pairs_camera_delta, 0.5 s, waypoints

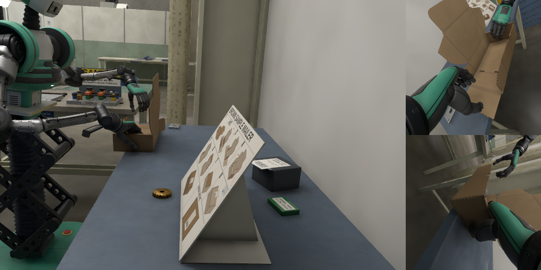R -278 47 1345, 53 77 37, -10 -38 92, 4, tips 15 44 122, 20 62 124, 4 63 123, -12 62 121, -27 64 109. L -332 -129 1665, 6 99 15, -71 -7 70, 55, tips 15 -12 124, 21 -82 125, 4 -82 125, -13 -82 122, -28 -84 109. Base. Camera 1232, 6 -97 -26

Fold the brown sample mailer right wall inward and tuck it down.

R: position x=+0 y=+1 z=+1 rotation rx=+0.2 ry=+0.0 rz=-0.1 grip=+10 thumb thumb_x=+0 thumb_y=-9 thumb_z=+1 index index_x=+0 index_y=+7 index_z=+1 middle middle_x=+0 middle_y=+7 middle_z=+1 ring ring_x=+0 ring_y=+7 ring_z=+0 little little_x=+0 little_y=+6 little_z=+0 | L: position x=+66 y=+43 z=+37 rotation rx=-6.6 ry=+16.2 rz=+0.4 grip=+1 thumb thumb_x=+0 thumb_y=+0 thumb_z=+0 ring ring_x=+0 ring_y=+0 ring_z=+0 little little_x=+0 little_y=+0 little_z=-1 | base forward=+0 left=+0 turn_left=+0.0
